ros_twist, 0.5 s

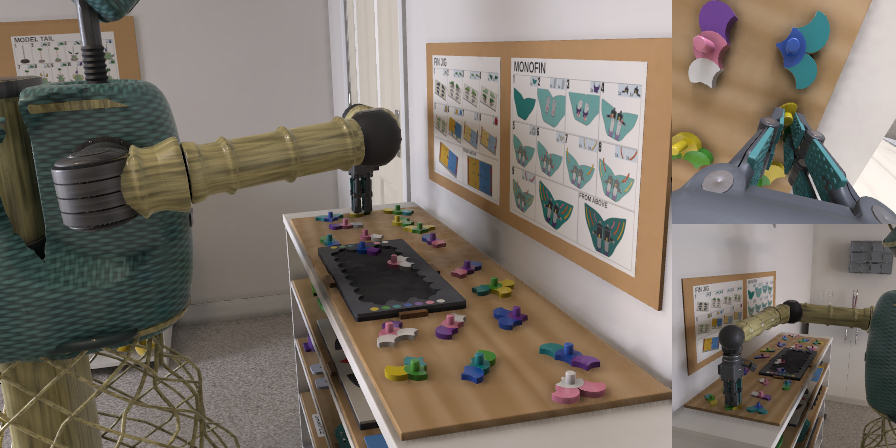R 622 394 43, -1 0 -100, -5 100 0, 12. Base. Camera 329 -1420 479, 12 96 -26, 99 -13 -5

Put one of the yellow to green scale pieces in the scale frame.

twist: {linear: {x: 0.000, y: 0.000, z: 0.035}, angular: {x: 0.00, y: 0.00, z: 0.00}}
gripper: {position: 0.000}
cmd_vel: {linear: {x: 0.000, y: 0.000}, angular: {z: 0.000}}
